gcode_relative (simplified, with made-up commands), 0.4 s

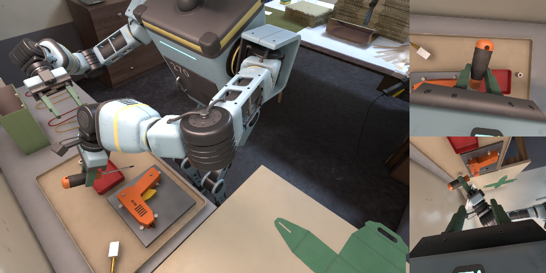R 497 -109 270, 0 87 -50, -100 0 0, 56. L 560 42 139, 41 -9 -91, -20 -98 1, 31. Base. Camera 606 555 712, -50 -49 -71, -70 71 1

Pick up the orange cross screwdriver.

T2 G91 G1 X-25.5 Y-26.6 Z30.7 A-1.3 B-4.8 C-33.2 S0.3
